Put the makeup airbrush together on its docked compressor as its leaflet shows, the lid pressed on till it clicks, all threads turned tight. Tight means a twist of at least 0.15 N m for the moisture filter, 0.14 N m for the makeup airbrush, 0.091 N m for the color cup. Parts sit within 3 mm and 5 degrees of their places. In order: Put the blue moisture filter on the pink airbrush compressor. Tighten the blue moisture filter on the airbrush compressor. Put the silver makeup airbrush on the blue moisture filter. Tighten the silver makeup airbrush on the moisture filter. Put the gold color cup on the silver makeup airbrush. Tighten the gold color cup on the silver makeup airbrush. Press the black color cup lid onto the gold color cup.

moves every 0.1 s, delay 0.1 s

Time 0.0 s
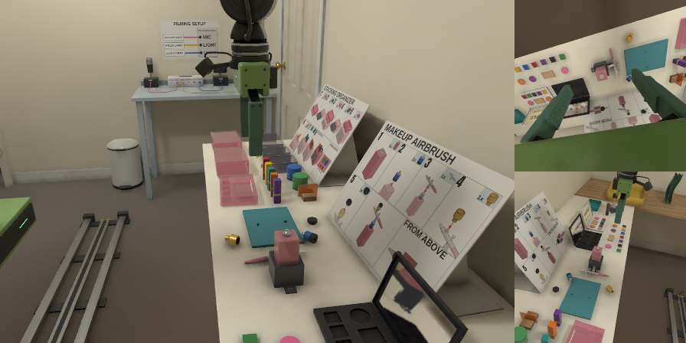C522 R496560416500600500484500599104e394443427

hold
B500503495
B500511483
B500522467
B499532452
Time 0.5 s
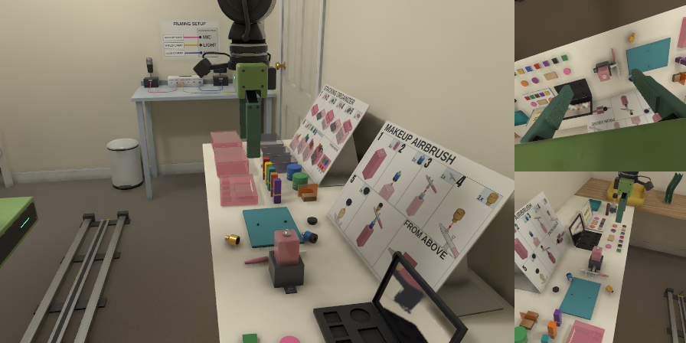C522 R495560413500600500487500599104e394443427

B498539440
B497544433
B494546430
B491545431
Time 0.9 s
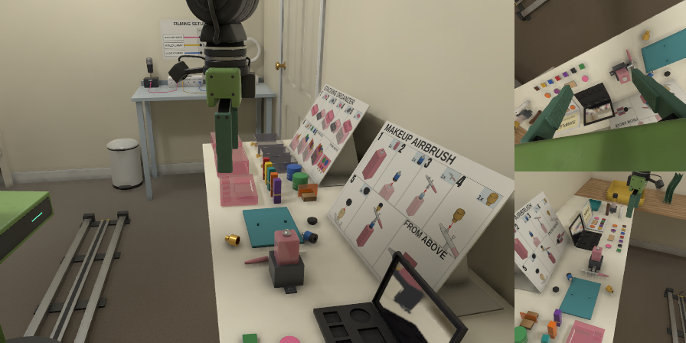C522 R486560395500600500505500600104e389443427

B490540437
B490533447
B492523461
B495513477
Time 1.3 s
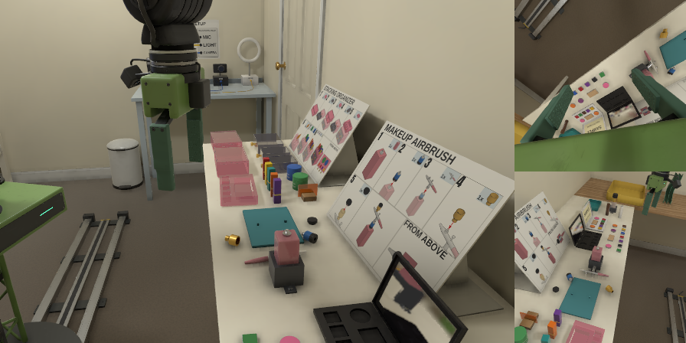C522 R470560380500600500523500597104e380443428

hold
hold
hold
hold
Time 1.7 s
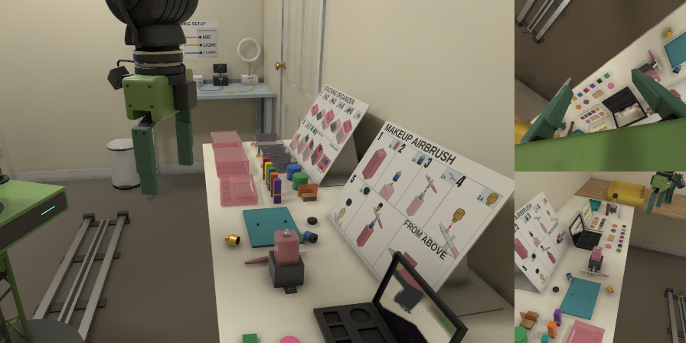C522 R467560377500600500525500597104e378443428

hold
R505504506500501501497
R512509513500502502490
R522517525501504503500
R529523534501506504492
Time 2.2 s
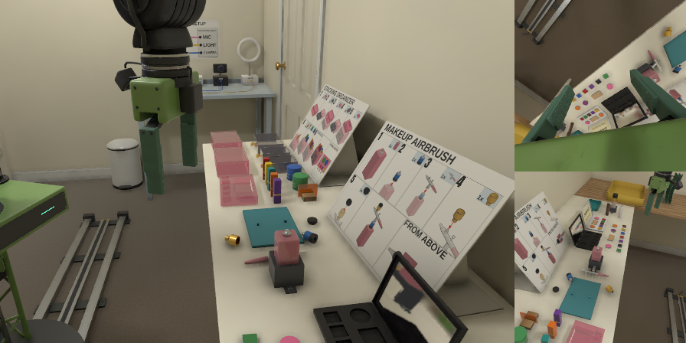C522 R470561380499600500527500596095e381444429

R535528540500507504500
R538529543500507504491
R538528543500507504500
R538530543499508504490
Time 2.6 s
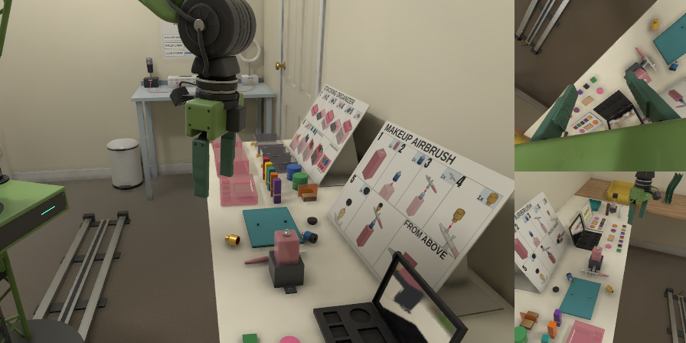C522 R483572396493600501536502593079e395451433

R538530544498508503500
R538529544498508503490
R539529543498508503500
R539530543497509502491
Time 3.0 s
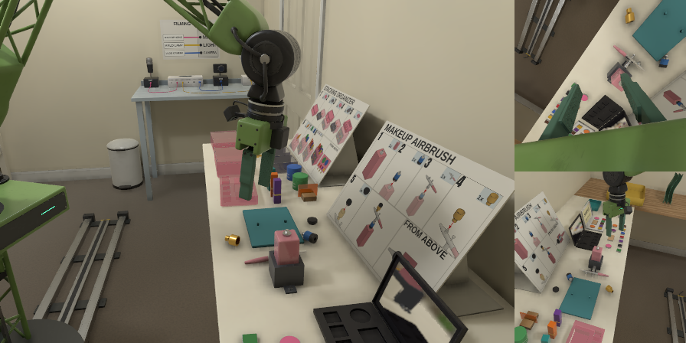C522 R500585415487599500546506588062e413461440

R539530544497509501500
R538529543497509501491
R538529543497509500500
R538530543497509499492
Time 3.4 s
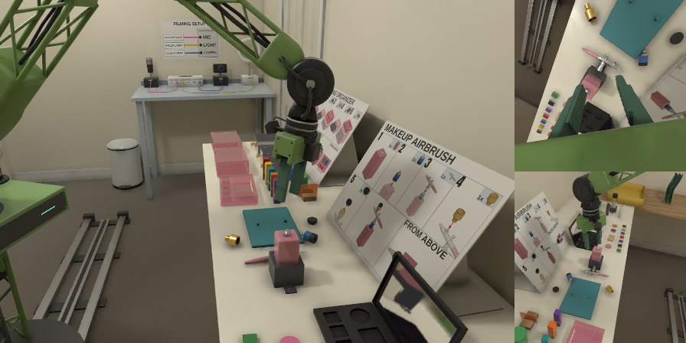C522 R517597433484599497557512581046e430474449

R535530540497509499500
R531531534497508499500
R520532523498505499500
R509531512499503499500
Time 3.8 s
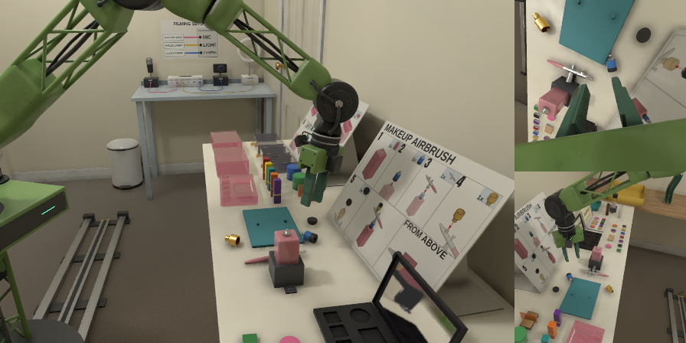C522 R532610450483598494567516572038e444488459

R502524503
R499515501500500499497
R499507500
hold
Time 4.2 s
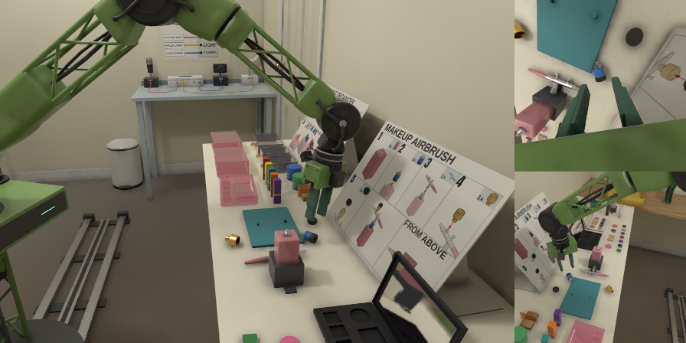C522 R534621453484599494569516570036e448493461

hold
hold
hold
hold
R498505499
